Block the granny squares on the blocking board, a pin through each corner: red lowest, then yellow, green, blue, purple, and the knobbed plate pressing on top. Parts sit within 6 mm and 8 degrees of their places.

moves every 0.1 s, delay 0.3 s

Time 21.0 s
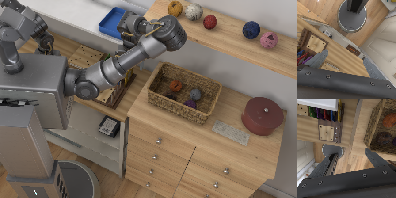C553 R504774503500600500600500497110e538678458 L407789502500600500400500503110e363674511

hold
B499500497
B496500489
B492500476
B487500464
R502499496 B483501452
B479501443
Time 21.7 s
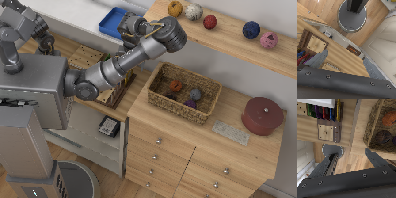C553 R505774500500600500600500495110e539678456 L408789501500600500400500505110e364674511

L501499497 B477501435
B474502430
R499500499 B473502424
L499500500 B471502421
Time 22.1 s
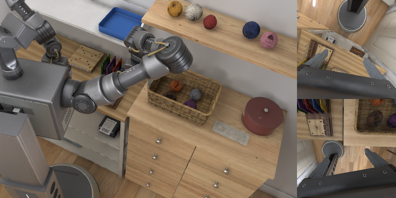C553 R515774476500600500598500480110e541678430 L419789491500600500402500519110e375674508

B471502420
B471502420
B471502422
B473502426
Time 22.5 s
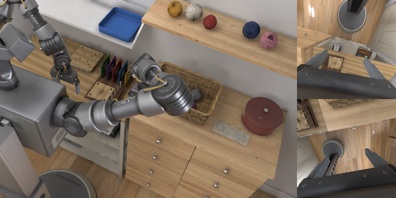C553 R522774437500600500591501459110e538678387 L432789473500600500409500540110e392674499

B475502432
B478502440
B481501448
B485501458
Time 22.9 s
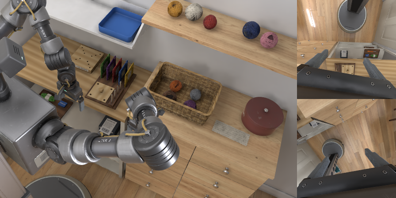C553 R520774396500600501580501439110e524678344 L441789452500600500420500560110e408674487

R500500503 B488501469
B492501480
B497500492
R500499503 L500500503
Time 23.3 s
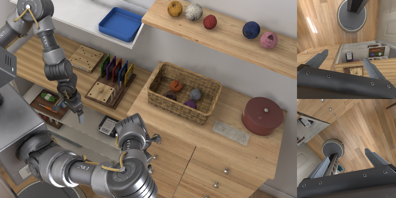C553 R514774371500600501570501429110e509678317 L443789438500600500430500571110e417674476

hold
hold
hold
hold
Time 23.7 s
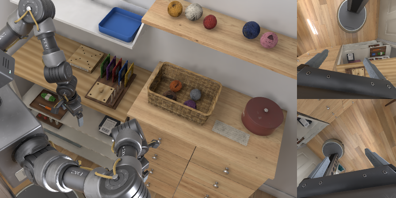C553 R513774368500600501568500427110e505678312 L444789436500600500431500573110e419674473

L499500499
hold
hold
hold
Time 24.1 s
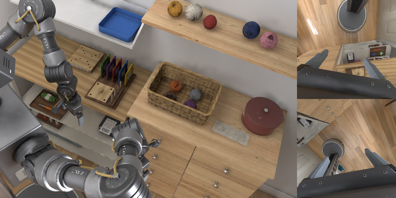C553 R513774368500600501568500427110e505678312 L444789436500600500431500573110e419674474

R500500500
hold
hold
hold
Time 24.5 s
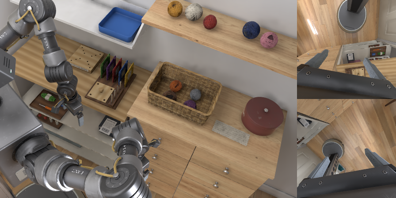C553 R513774368500600500568500427110e505678312 L444789437500600500431500573110e419674474

hold
hold
L501502503496497499460
L502505507492494499460
L504509514486489498460
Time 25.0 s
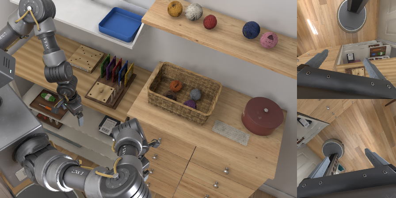C553 R513774368500600500568500427110e505678312 L444789436500600500431500573110e419674474

L507512520481485497460
L509515526475480497460
L511518530472476496462
L512520535471473496500
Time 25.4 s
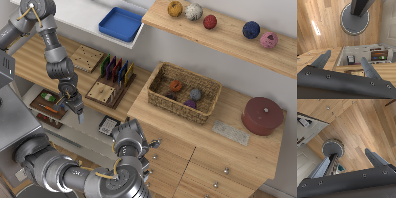C553 R513774368500600501568501427110e505678312 L445791438502600491426507567086e417678484

L512521537472473496500e447563569
L514522540473472497500e444563557
L515524543473470497500e443565546
L516525547474469498500e441570537
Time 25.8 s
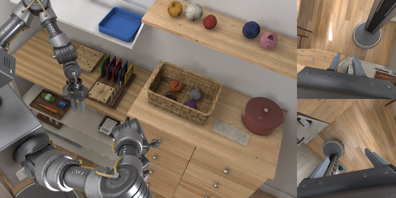C553 R513774368500600501568501427110e505678312 L449798450514590459411530534034e404698516

L516526550475468498500e443570527
L517526551477468499500e449565516
L516525550479467500500e460554507
L516524549479466501500e466547502
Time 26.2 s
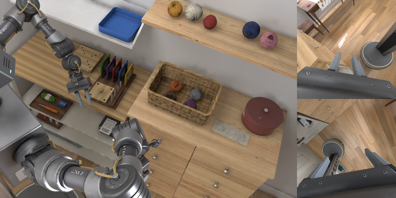C553 R513774368500600501568501427110e505678312 L455807466538570439408537485034e382723535

L516521546480466501500
R500500499 L516520544482466502500
L515517540484467502500
L512512532488472502500
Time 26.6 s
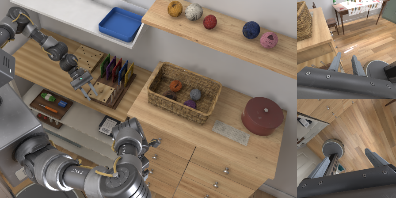C553 R513774368500600500568500427110e506678312 L461817486564552444425525438034e365745539

L509509523491478502500
L507503513495487501500
L505502506497493501500
L503500502499497500500
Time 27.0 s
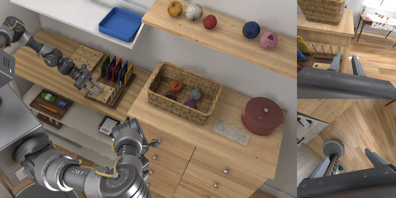C553 R513774368500600500568500427110e506678312 L466825502583544465459505409034e357758537

hold
hold
hold
hold
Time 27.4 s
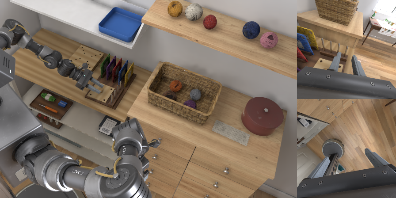C553 R513774368500600501568500427110e506678312 L468826506586544474471500404034e357760537

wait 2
L505502498500500500484
L511505497
L518509494
L523511492
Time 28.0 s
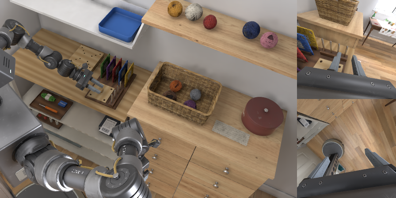C553 R513774368500600500568500427110e506678312 L468826506586544474471500404034e357760537

L526512491
L527513492
L524512492e527510491
L521510493e523507492
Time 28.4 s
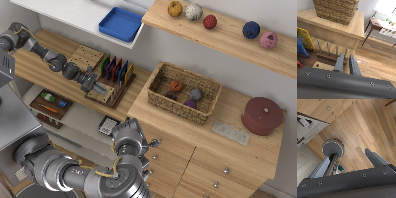C553 R513774368500600500568500427110e506678312 L475829503586544474471500404018e363763535

L514506496
L508503498499499500482
hold
L500500499500500500500
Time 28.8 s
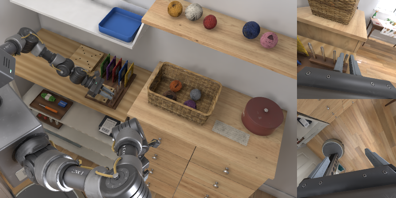C553 R513774368500600500568500427110e505678312 L484834500586544474471500404018e373767532

L500500500
L500499500
L500493500
L500484500
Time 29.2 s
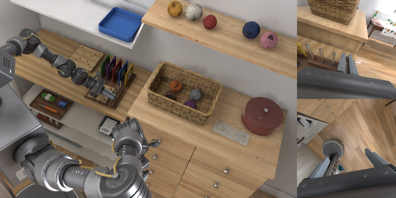C553 R513774368500600500568500427110e505678312 L486834500586544474471500404007e375768531

L499473502
L497467505
L490470517500497500500
L483476530500494500500
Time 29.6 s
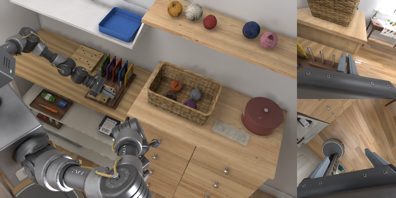C553 R513774368500600500568500427110e505678312 L486831500586544474471500404007e374767532

L476484545500488500500e468486510
L472491552500483500500e465490508
L470497556499477500500e465496505
L470501558500474500500
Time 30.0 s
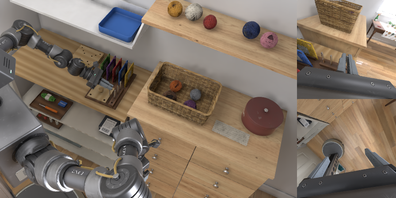C553 R513774368500600501568501427110e505678312 L481820508587544479477500403007e368759536

L470504558500471500500
L469506558500470500500
L469507558500470500500
L469507559500472500500e486505498
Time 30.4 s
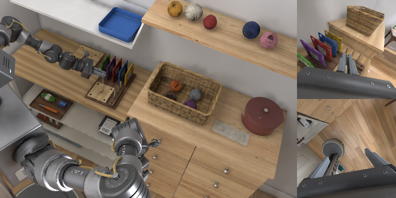C553 R513774368500600501568500427110e505678312 L470819530590544506507500400007e355757538

L470506560501474500500e490502499
L471506559501477500500e492502499
L473505558500481500500e494500500
L476504556500485500500
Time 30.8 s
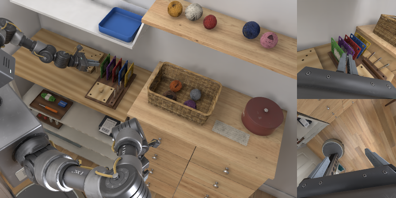C553 R513774368500600500568500427110e505678312 L458821553581544539544499410007e346760537

L481502547500489500500
L486501536500493500500
L491501523500496500500
L496500512
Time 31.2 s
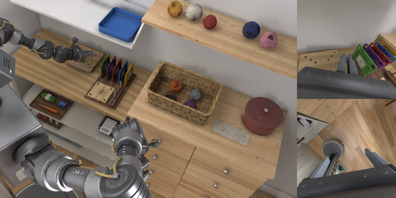C553 R513774368500600501568500427110e505678312 L448823575569544558565499424007e344760537

L499500504
L500499501
hold
hold
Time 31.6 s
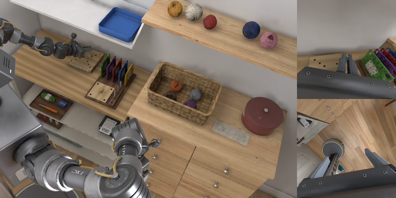C553 R513774368500600500568500427110e505678312 L445824584566544561568499427007e343760537

hold
L503501506
L507502513
L513503522
L516504528501500501500
L515507527
